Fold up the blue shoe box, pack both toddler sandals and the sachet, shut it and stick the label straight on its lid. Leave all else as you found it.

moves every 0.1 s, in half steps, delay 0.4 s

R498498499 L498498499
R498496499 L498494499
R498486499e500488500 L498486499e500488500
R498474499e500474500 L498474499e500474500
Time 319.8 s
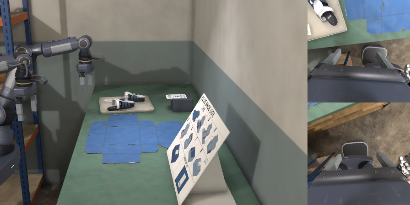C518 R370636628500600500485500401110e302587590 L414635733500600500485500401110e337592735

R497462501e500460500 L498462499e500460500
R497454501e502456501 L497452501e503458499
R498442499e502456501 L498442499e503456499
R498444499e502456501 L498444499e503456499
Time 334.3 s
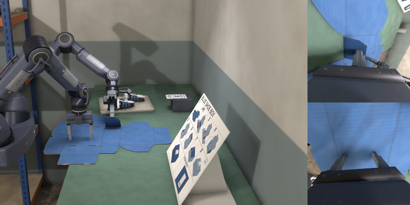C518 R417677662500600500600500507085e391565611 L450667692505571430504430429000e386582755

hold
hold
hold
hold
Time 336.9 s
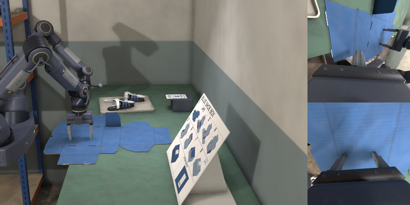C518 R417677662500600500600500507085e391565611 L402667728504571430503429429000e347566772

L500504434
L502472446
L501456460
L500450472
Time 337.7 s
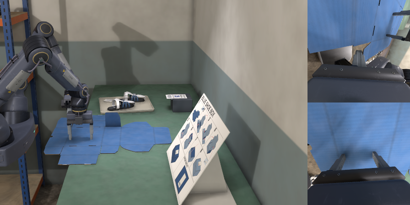C518 R417677662500600500600500507085e391565611 L391674713503571430503430429000e349566771

L504486418
L501510420
L501528428
L502538446
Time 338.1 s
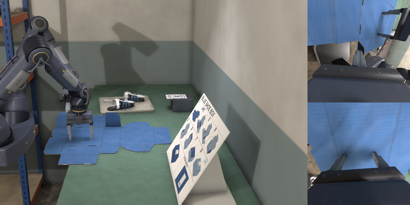C518 R417677662500600500600500507085e391565611 L392664704503571430503430429000e347560765

L501540462
L499534478
L499524488
L498514494
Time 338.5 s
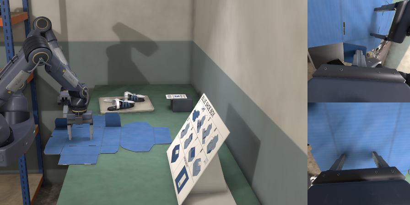C518 R417677662500600500600500507085e391565611 L392667689503571430503430429000e358565765

hold
hold
hold
L500482506
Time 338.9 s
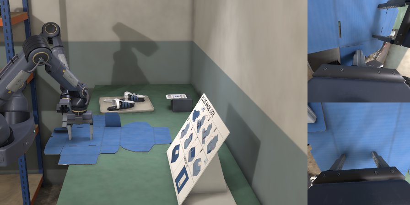C518 R417677662500600500600500507085e391565611 L393673685503571430503429429000e365570767

L499464514
L498450536
L496450558
L494466582
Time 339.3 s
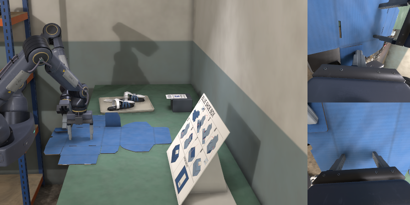C518 R417677662500600500600500507085e391565611 L393673685503571430503429429000e364569766

L495488598
L503504608500500496500
L511508609501500490500
L516510613501500488500
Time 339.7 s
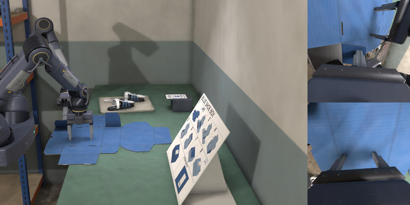C518 R417677662500600500600500507085e391565611 L392664694504571430503430429000e350560765

L516510613501500488500
L517510611501500488500
L515512609501500488500e488526533
L517524603501500488500
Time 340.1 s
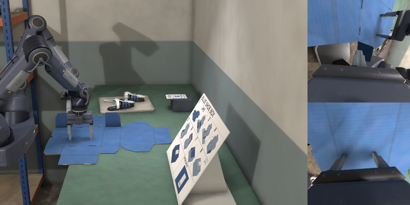C518 R417677662500600500600500507085e391565611 L394664716507571430500429429000e343561768

L518540585501500490500
L519566547
L518580505502500496500
L513552463
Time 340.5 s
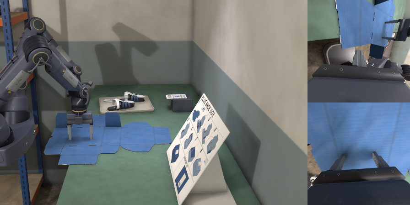C518 R417677662500600500600500507085e391565611 L397667740513570430494430429000e341566775

L506508444
L502454448
L499420458
L501412462
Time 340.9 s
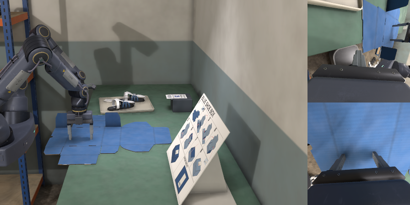C518 R417677662500600500600500507085e391565611 L401680747516570430491430429000e346577782

L500422468498500500500
L502428468
L502432468
L503434460
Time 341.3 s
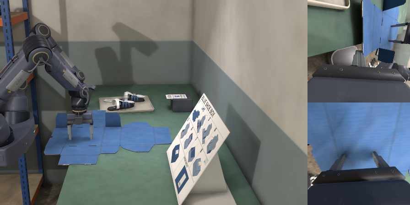C518 R417677662500600500600500507085e391565611 L401671739516570431491431428000e343567775

L501438450
L502440444
L502444442
L502452434
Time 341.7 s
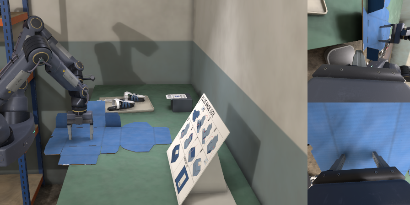C518 R417677662500600500600500507085e391565611 L402656732516570430491431429000e338558766

L503462428
L501470426
L501472424
L501484424
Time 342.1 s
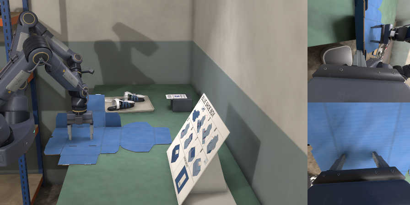C518 R417677662500600500600500507085e391565611 L402645721516570430491431428000e334552758

L503496422
L503504420
L503500424
L500474442
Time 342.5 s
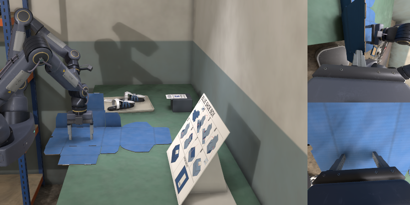C518 R417677662500600500600500507085e391565611 L403639705516570430491431428000e333550754

L501452462
L499458480
hold
hold
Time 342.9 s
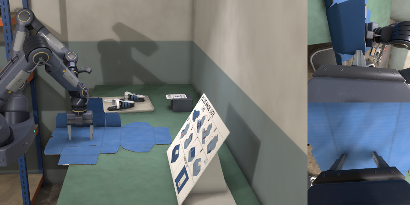C518 R417677662500600500600500507085e391565611 L404639690516570430491430429000e337550754

hold
R498506494502504502460 L498502498502504498540
R506474474506516506460 L503516488515524493540
R517440451511534515460 L510532477527548486540
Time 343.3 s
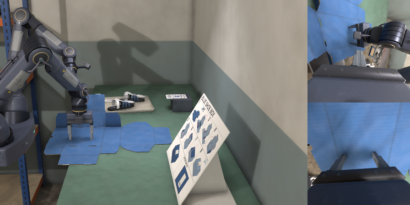C518 R417677662500600500600500507085e391565611 L404633686516570430491431429000e334549752

R534440440520552523460 L514540471531560482540
R542468437526566530460 L514542473533562480540
R548486435530574532460 L514544475536564478540
R551490435530574532460 L516544475536564478539
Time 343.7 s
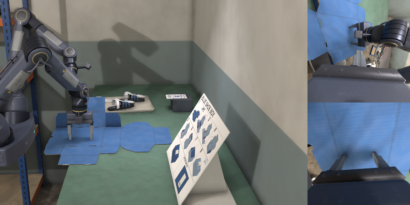C518 R418673659497600503600503500072e388563604 L405635685511574433481436426010e341551754

R550488437528574532467 L516542477533562480500
R550488439528572532500 L517542479533560480500e577524457
R554488438528574532500 L519542479535562480500e574524449
R556490436528574532500 L520544477535562480500
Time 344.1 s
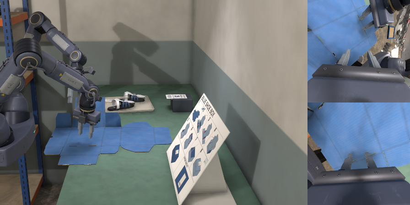C518 R427667646484595526587526458026e387567588 L408644679496587451440459432068e360556751

R561494434528574532500 L522554477533564480500
R565506432528570530500 L519568479531560480500
R562544442519550521500 L515590485523544484500
R551574461509524509500 L509600491515526491500
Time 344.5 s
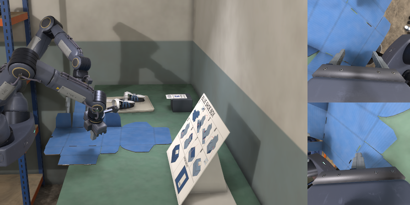C518 R439664633484583553547554430000e387573577 L412653675492597477411483458085e374561741

R531562484504508502500 L502578500506512496500
R510526495 L500540500
L498518504
L498516502500500498500
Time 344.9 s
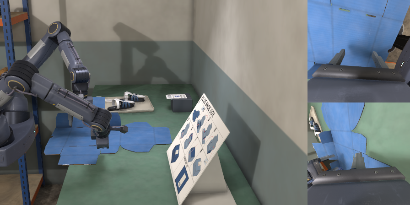C518 R451669620495571570505570429000e391586570 L416668671499600498400499492085e386568728

L498512502501500490500
L498510502501500482500
L500510502501500478500
R500498506 L500510502501500480500
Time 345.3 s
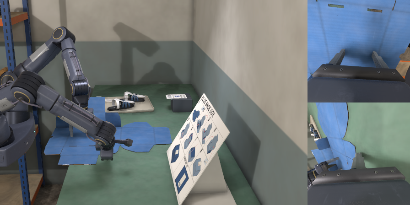C518 R454675618496570571504571430000e392589569 L417677670500600500400500495085e389570726

R499498520 L500510502501500486500
R497498538
R497498548e505498510
R495496546
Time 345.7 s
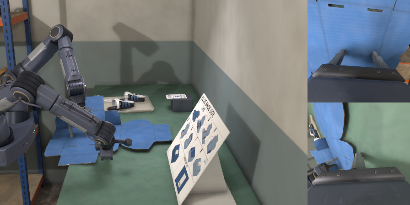C518 R454675619496570571504571430000e393589569 L417676670511599501401511495085e385566722

R495484542 L500514502498500506500
R495474538 L500516500497500516500
R496468524 L500518502499500520500
R497464522 L500516502499500516500
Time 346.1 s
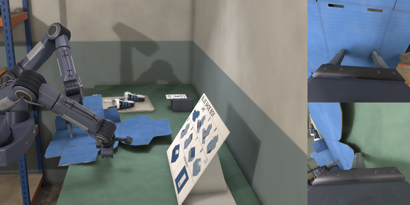C518 R454675624497571570504570429000e393588571 L417676670514599502401514495085e384565722

R496456536 L500516502499498508500
R496452556
R495464574
R494486582
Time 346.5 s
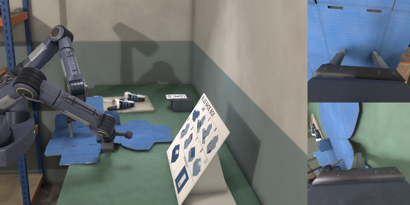C518 R454670631496571571504571429000e393584573 L417677670501600500400501495085e388570725

R495510580
R495528572
R496538556
R496538536
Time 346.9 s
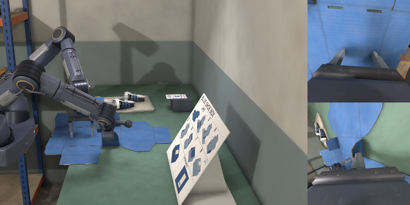C518 R453663643496571571504571429000e393580579 L417677670500600500400500495085e388570725

R497534520 L498514502500500500500
R497526512
R500514506
hold
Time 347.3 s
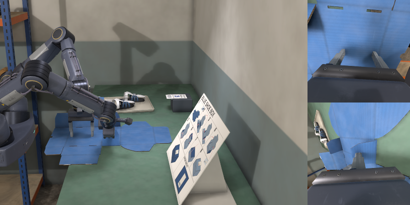C518 R452669656496571571504571430000e398584584 L417677670500600500400500495085e388570725

hold
R500482496500498500500
R499464488500496500500
R500450466
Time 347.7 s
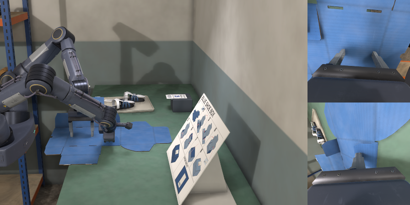C518 R452673658496570571504571430000e400586584 L417677670500600500400500495085e388570725

R502448442
R506466416
R501488404
R473496394
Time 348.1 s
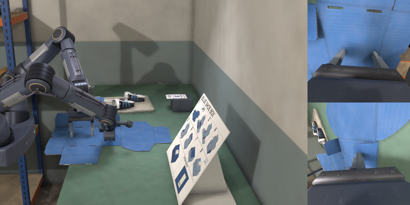C518 R452669656495570571505571430000e397583583 L417677670500600500400500495085e388570725

R437494395
R410496410
R397502425
R384508442
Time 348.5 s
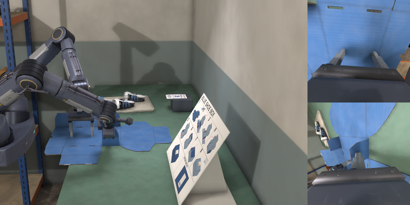C518 R453663639495570571505571430000e391580575 L417677670500600500400500495085e388570725

R377512456
R374512463
R374516465
R383530476
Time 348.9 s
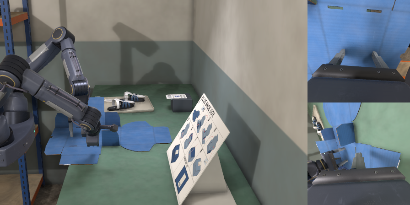C518 R434663620496570571505571430000e375571566 L417677670500600500400500495085e388570725

R400546493
R435564516
R469570536
R488542555
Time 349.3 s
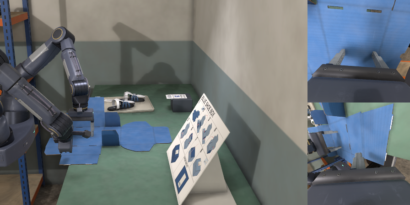C518 R409667613496570571505571430000e361565564 L417677670500600500400500495085e389570725

R492504566
R494472554
R499502492 L498498502
hold
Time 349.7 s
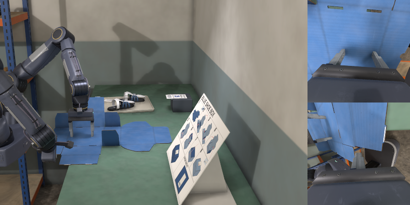C518 R397679617495570571505571430000e365571560 L417677670500600500400500495085e388570725

hold
hold
hold
R497496522500502500500 L498506500
